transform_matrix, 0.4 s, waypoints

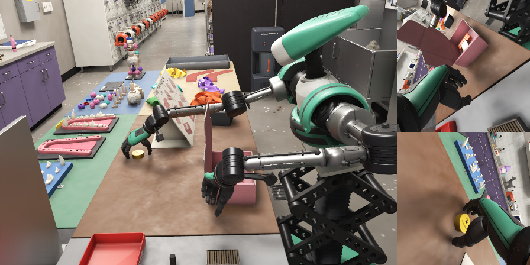R 767 -114 816, 10 -35 -93, 97 26 1, 78, tips 15 0 124, 21 93 125, 4 93 125, -13 94 122, -28 95 107. L 433 392 900, 28 0 -96, -1 100 -1, 32, tips 15 -24 124, 21 -71 125, 4 -70 125, -12 -71 121, -27 -73 109. Base. Camera 427 1185 1476, 5 -91 -40, -100 -3 -5
right matrix: -0.235 0.967 0.102 0.767 0.899 0.257 -0.355 -0.114 -0.369 0.008 -0.929 0.816; gripper: 0.078; thumb: 0.015 0.000 0.124; index: 0.021 0.093 0.125; middle: 0.004 0.093 0.125; ring: -0.013 0.094 0.122; little: -0.028 0.095 0.107
left matrix: -0.961 -0.011 0.276 0.433 -0.013 1.000 -0.004 0.392 -0.276 -0.007 -0.961 0.900; gripper: 0.032; thumb: 0.015 -0.024 0.124; index: 0.021 -0.071 0.125; middle: 0.004 -0.070 0.125; ring: -0.012 -0.071 0.121; little: -0.027 -0.073 0.109
base: 0.000 0.000 0.000

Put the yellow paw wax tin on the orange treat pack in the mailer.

right matrix: -0.232 0.969 0.088 0.766 0.902 0.248 -0.354 -0.114 -0.365 -0.003 -0.931 0.814; gripper: 0.048; thumb: 0.015 0.017 0.124; index: 0.021 0.077 0.125; middle: 0.004 0.076 0.125; ring: -0.013 0.077 0.122; little: -0.027 0.078 0.109
left matrix: -0.961 -0.011 0.275 0.433 -0.013 1.000 -0.004 0.392 -0.275 -0.007 -0.961 0.900; gripper: 0.031; thumb: 0.015 -0.023 0.124; middle: 0.004 -0.069 0.125
